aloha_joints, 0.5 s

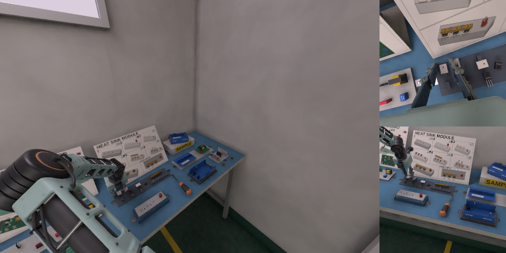R joints -10 56 -45 99 86 32 114, 621 -236 887, 42 -15 -89, -34 -94 0, 36. Torso joints 399. Base. Camera -34 55 1568, 46 -78 -42, -86 -50 0
[-0.175, 0.979, -0.787, 1.731, 1.495, 0.553, 1.987, 0.26, 0.399, 0.000, 0.000, 0.000]

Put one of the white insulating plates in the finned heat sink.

[-0.175, 0.979, -0.787, 1.731, 1.495, 0.553, 1.987, 0.00, 0.399, 0.000, 0.000, 0.000]
